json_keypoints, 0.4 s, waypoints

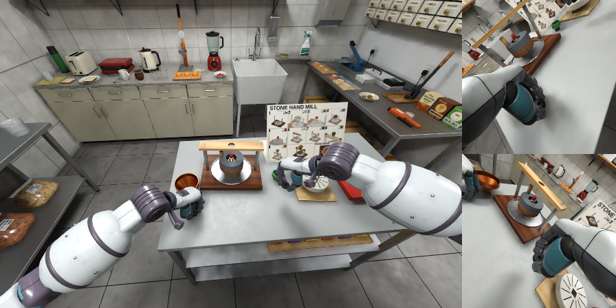R 551 -218 115, -2 0 -100, 86 51 -1, 20, tips 22 37 153, 34 78 155, 9 77 154. L 478 157 22, 0 0 -100, -87 50 0, 19, tips 21 -36 153, 34 -75 154, 9 -75 153. Base. Head 1 44. Camera 130 1 688, 72 1 -69, 1 -100 0
{"right": {"points": [553.3, -218.4, 235.3, 534.5, -228.2, 115.5, 568.4, -207.9, 115.0], "thumb": [21.7, 37.5, 153.1], "index": [34.1, 77.8, 154.8], "middle": [9.2, 77.1, 154.2]}, "left": {"points": [478.2, 157.3, 141.6, 461.6, 167.0, 21.5, 495.2, 147.7, 21.6], "thumb": [21.5, -35.8, 152.6], "index": [34.3, -75.1, 154.4], "middle": [8.5, -74.7, 153.4]}, "base": [0.0, 0.0, 0.000], "head": [0.009, 0.767]}

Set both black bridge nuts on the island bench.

{"right": {"points": [552.9, -218.4, 155.5, 540.9, -224.6, 35.6, 562.5, -211.9, 35.4], "thumb": [23.4, 55.9, 147.5], "index": [32.6, 69.2, 152.3], "middle": [8.8, 68.8, 150.8]}, "left": {"points": [478.3, 157.7, 138.4, 468.4, 163.6, 18.4, 489.1, 151.8, 18.5], "thumb": [23.2, -49.7, 149.5], "index": [32.7, -67.2, 152.5], "middle": [8.6, -69.0, 151.4]}, "base": [-0.2, 0.0, 0.000]}
